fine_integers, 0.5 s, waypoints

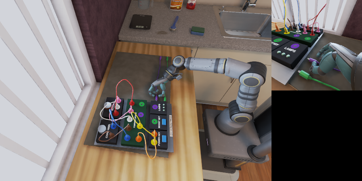R 510 -2 920, -3 63 -78, 100 4 0, 10, tips 15 23 90, 14 55 92, 5 37 62. Base. Camera 548 506 1623, 9 -61 -79, -99 -14 -1
50987,-176,91972,-17842,-18598,-6317,1035,1470,2303,9043,1443,5536,9154,513,3659,6228,0,0,0

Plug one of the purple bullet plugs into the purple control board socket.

51015,146,90728,-17890,-18561,-6337,1029,1456,2301,9035,1412,5535,9154,511,3660,6219,3,-1,0
